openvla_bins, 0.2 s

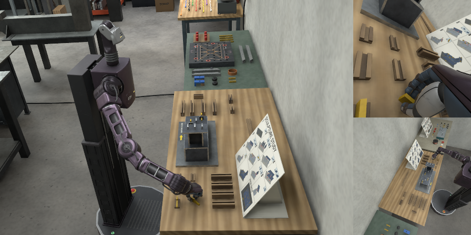R 76 372 1643, 7 83 56, 70 -44 56, 15, tips 13 26 104, 20 53 105, 5 53 105, -8 34 55, -18 33 50. Base. Camera 1246, -7 -83 -56

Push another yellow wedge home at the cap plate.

128 128 128 128 128 128 20 128 128 128 128 128 128 128 127 128 128 128 128 128 128 128 128 128 128
